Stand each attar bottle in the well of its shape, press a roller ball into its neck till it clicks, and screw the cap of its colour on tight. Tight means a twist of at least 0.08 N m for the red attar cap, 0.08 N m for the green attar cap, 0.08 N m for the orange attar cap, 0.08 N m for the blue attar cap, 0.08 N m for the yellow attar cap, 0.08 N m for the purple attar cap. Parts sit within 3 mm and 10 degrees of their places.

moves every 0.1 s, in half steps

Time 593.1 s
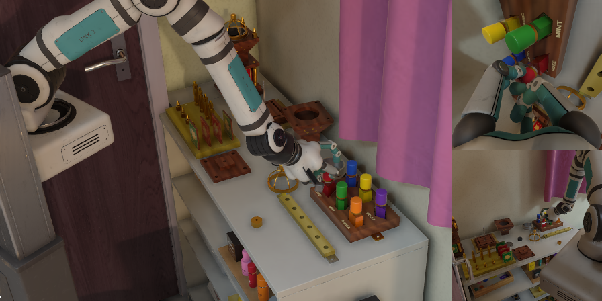C533 R541755606559571538430522568019t500485645i478507587m491486611r488518649l461487646e457620586

R494498506501544498500
R496496505498542499500
R496498505498542499500
R496498505500542500500
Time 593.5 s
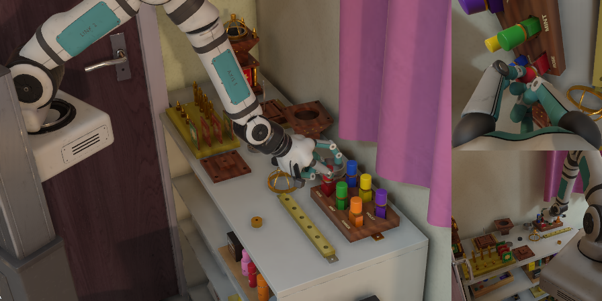C533 R541755607569571518454522586019t500485645i478507587m491486611r488518649l461487646e456618594

R497498503500544500500
R497498503500544500500
R496498505500542500500
R497496503500542500500
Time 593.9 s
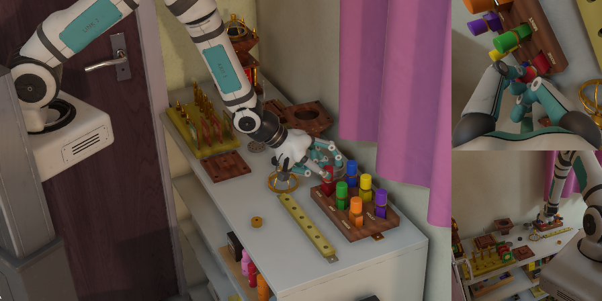C533 R540755608570571497483522596019t500485645i478507587m491486611r488518649l461487646e455617603

R499498504498542499500
R501498504498544499500
R498498506500544500500
R499498504500546500500
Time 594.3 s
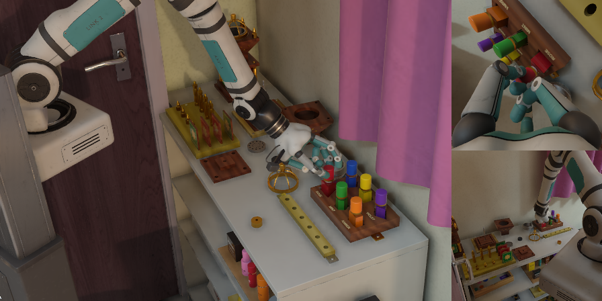C533 R541755609566571475514522597019t500485645i478507587m491486611r488518649l461487646e455619612

R499498504500546500500
R499498504500544500500
R499498504498544499500
R501498503498546499500
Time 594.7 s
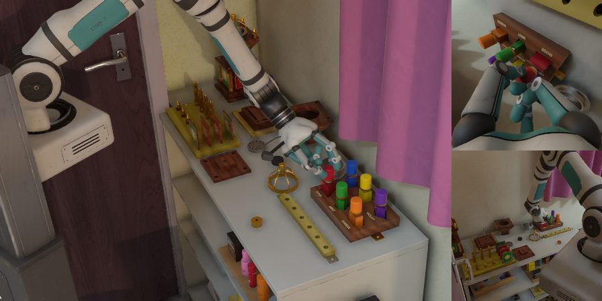C533 R541754609554570454544522587019t500485645i478507587m491486611r488518649l461487646e455623619

R501500504500544500500
R501500503500544500500
R501498503500544500500
R503498503500544500500
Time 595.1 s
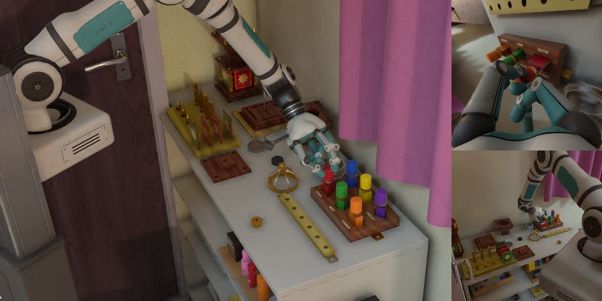C533 R541755610537570439570522568019t500485645i478507587m491486611r488518649l461487646e458630624

R503498503500544500500
R503498503500544500500
R504498501500544500500
R502498501500538500500
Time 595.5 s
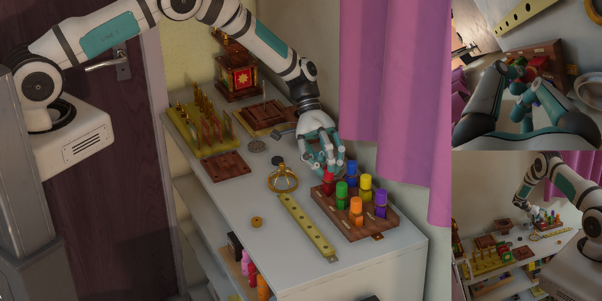C533 R542755610515571431588522542019t500485645i478507587m491486611r488518649l461487646e461641626

R500498500499528502500
R500498500499516502500
R499498497500506500500
R499498497
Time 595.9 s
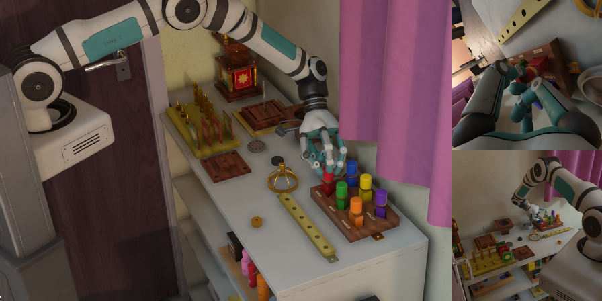C533 R542755610508571430592522532019t500485645i478507587m491486611r488518649l461487646e463646626

hold
hold
hold
Rt500489500r498502500
Rt500485498r497504500
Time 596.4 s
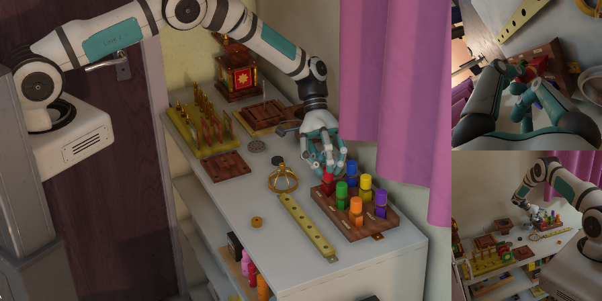C533 R542755610508571430592522532023t500480644i478507587m491486611r487518649l461487646e463646626

Rt500487497r496506501
Rt500491500r498504501
Rt500500502r500501499
Rt500503503r500499498
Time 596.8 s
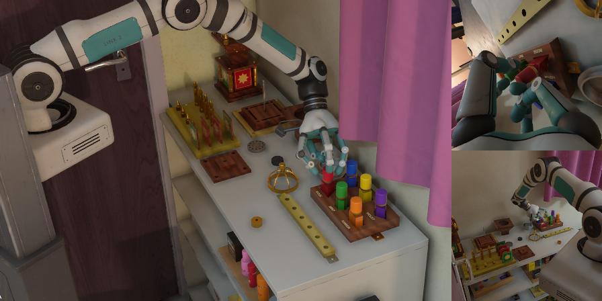C533 R542755610508571430592522532032t500470644i478507587m491486611r485522649l461487646e463646626

Rt500504503
Rr499500499
hold
hold
Rr500500499
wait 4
R499498497
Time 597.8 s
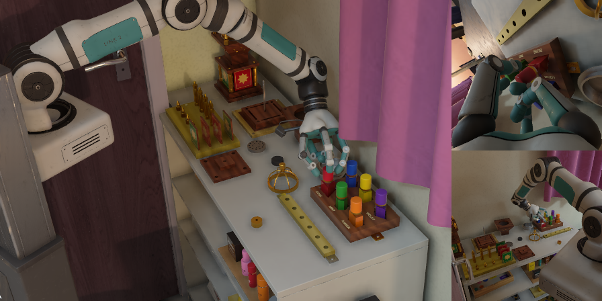C533 R542755610508571430592522532030t500473647i478507587m491486611r485521646l461487646e463646626

hold
hold
hold
R496498499500490500500
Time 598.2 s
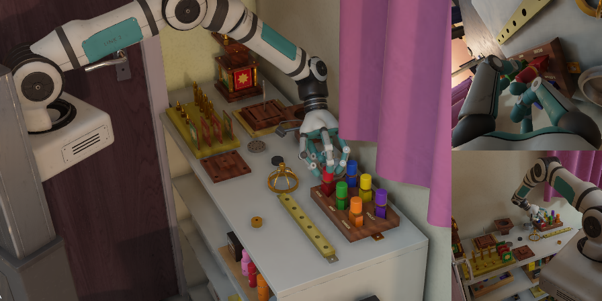C533 R542755610508571430592522532030t500473647i478507587m491486611r485521646l461487646e463646626

R494498498500476500500
R492496497501462498500
R492496497501452498500
R491496497500448500500
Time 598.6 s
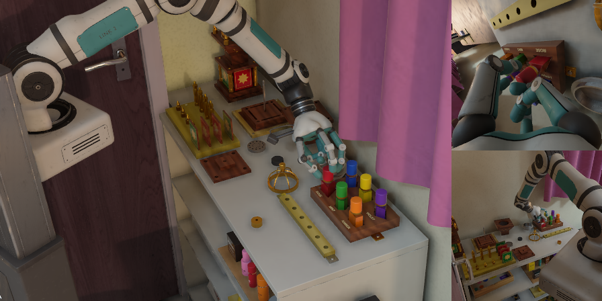C533 R542755610529570435578522559030t500473647i478507587m491486611r485521646l461487646e460637625

R491496495502448501500
R492496493502448501500
R492496493500446500500
R494498494501446498500
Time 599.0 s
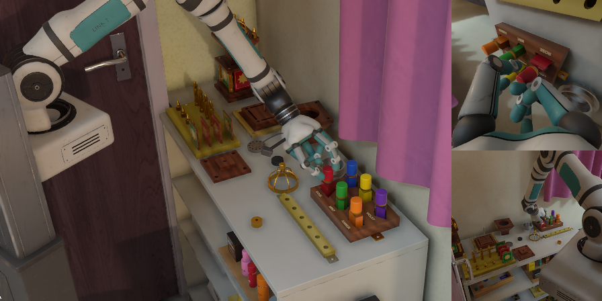C533 R541754609552571452548522585030t500473647i478507587m491486611r485521646l461487646e456626621

R494498492501448498500
R496498492500450500500
R496498492500452500500
R498498493500454500500
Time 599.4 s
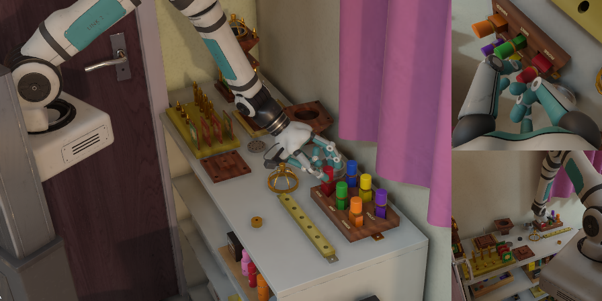C533 R540755608566571474515522596030t500473647i478507587m491486611r485521646l461487646e455620614

R498498493500456500500
R498496493500458500500
R498498493500458500500
R500498494500458500500
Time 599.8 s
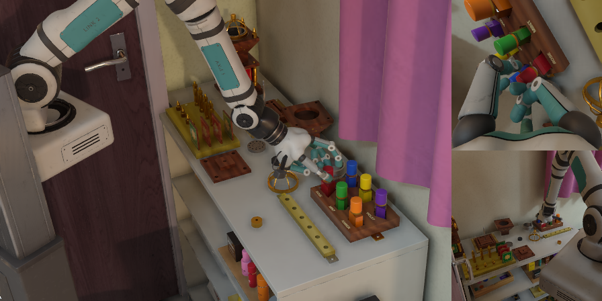C533 R540755607570571495484522596030t500473647i478507587m491486611r485521646l461487646e455617606

R500498494503458499500
R501496496503458499500
R501498496500458500500
R501498496500456500500
